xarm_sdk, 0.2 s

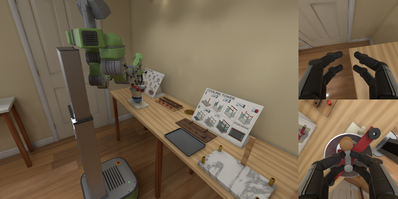R 488 260 223, 0 0 -100, -77 -64 0, 7, tips 19 -12 145, 18 11 145, -18 15 145, -18 -15 146. L 311 694 199, 11 60 -79, 98 -18 0, 25, tips 18 21 147, 18 -20 147, -18 -20 147, -18 20 147. Base. Camera -192 -956 668, 50 76 -41, 83 -55 1
right.set_servo_cartesian([487.9, 259.8, 222.8, 179.9, -0.2, -50.2])
right.set_gripper_position(46)
right.move_thumb(18.8, -12.1, 145.0)
right.move_index(18.4, 10.8, 145.4)
right.move_middle(-18.4, 15.3, 145.3)
right.move_ring(-18.4, -14.9, 145.6)
left.set_servo_cartesian([310.8, 693.8, 198.7, -180.0, -37.9, 79.6])
left.set_gripper_position(168)
left.move_thumb(18.3, 20.5, 146.9)
left.move_index(18.4, -20.4, 146.5)
left.move_middle(-18.4, -20.3, 146.6)
left.move_ring(-18.4, 19.9, 146.9)
base.move(0.0, 0.0, 0.0)

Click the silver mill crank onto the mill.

right.set_servo_cartesian([486.5, 260.0, 218.8, 179.9, -0.2, -50.2])
right.set_gripper_position(0)
right.move_thumb(18.9, 18.0, 125.8)
right.move_index(18.4, -32.2, 113.5)
right.move_middle(-18.4, -28.3, 114.6)
right.move_ring(-17.4, 29.0, 114.6)
left.set_servo_cartesian([310.6, 693.9, 198.7, -180.0, -37.9, 79.6])
left.set_gripper_position(167)
left.move_thumb(19.1, 20.6, 147.1)
left.move_index(18.4, -20.2, 146.5)
left.move_middle(-18.4, -20.5, 146.3)
left.move_ring(-18.4, 20.1, 146.9)
